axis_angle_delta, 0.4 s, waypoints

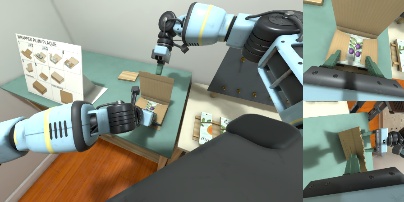R 534 -230 988, -37 42 -83, -56 62 55, 0. L 456 -133 882, 44 -50 -75, -75 -66 0, 76. Base. Head -26 49. Camera 192 -34 1281, 59 -29 -75, -44 -90 0

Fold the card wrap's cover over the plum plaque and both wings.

right position: -3.5 4.1 -3.4; rotation: 0.52 0.86 0.01 1.7
left position: 0.1 0.3 -1.4; rotation: -0.77 -0.63 0.02 11.7; gripper: 7.7
base: 0.0 0.0 0.0
